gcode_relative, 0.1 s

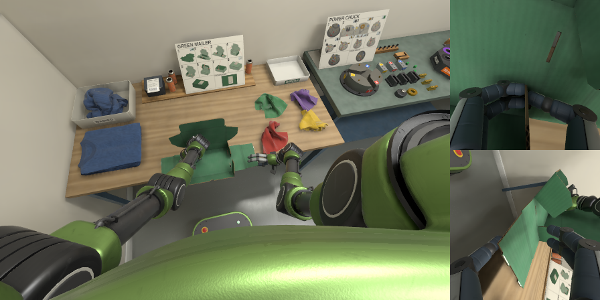R 420 -247 823, 25 87 -42, 11 40 91, 70, tips 0 -44 144, 12 43 145, -12 43 145. L 509 96 797, 9 3 -100, -13 99 2, 0, tips 0 9 123, 12 -6 124, -12 -4 126. Base. Camera 85 -13 1787, 41 -9 -91, -21 -98 0

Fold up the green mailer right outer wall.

T1 G91 G1 X0.0 Y0.0 Z0.0 A0.0 B0.0 C0.0 S70.2
